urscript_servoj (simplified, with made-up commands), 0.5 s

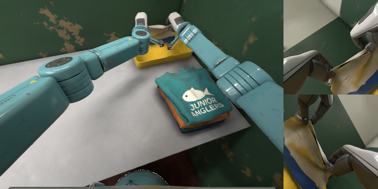R joints 79 8 -50 32 -5 -7 39, 861 -154 108, 73 0 -68, 65 32 69, 0, tips 17 44 123, 24 57 126, 3 55 125. L joints 86 -7 -82 37 -17 -46 97, 815 -3 127, 73 0 -69, -69 -7 -72, 0, tips 13 -43 123, 17 -56 125, 4 -55 124. Torso joints 200. Base. Head 0 56. Camera 186 0 460, 56 0 -83, 0 -100 0
right: servoj([1.3741, 0.1368, -0.8692, 0.5554, -0.0857, -0.1139, 0.6821])
right: rq_move(255)
right: set_thumb([0.017, 0.044, 0.123])
right: set_index([0.024, 0.057, 0.126])
right: set_middle([0.003, 0.055, 0.125])
left: servoj([1.4956, -0.1228, -1.4274, 0.6436, -0.2957, -0.8038, 1.7005])
left: rq_move(255)
left: set_thumb([0.013, -0.043, 0.123])
left: set_index([0.017, -0.056, 0.125])
left: set_middle([0.004, -0.055, 0.124])
set_torso([0.200])
set_base([0.000, 0.000, 0.0000])
set_head([0.0005, 0.9797])

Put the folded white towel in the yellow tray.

right: servoj([1.4033, 0.1944, -1.0555, 0.6554, 0.1177, -0.2837, 0.6633])
right: set_thumb([0.018, 0.064, 0.113])
right: set_index([0.020, 0.038, 0.117])
right: set_middle([0.005, 0.048, 0.121])
left: servoj([1.5085, -0.0638, -1.4645, 0.7516, -0.1099, -0.8127, 1.6267])
left: set_thumb([0.018, -0.065, 0.113])
left: set_index([0.019, -0.037, 0.117])
left: set_middle([0.005, -0.050, 0.121])
set_base([0.000, 0.000, 0.0002])
set_head([0.0007, 0.9784])
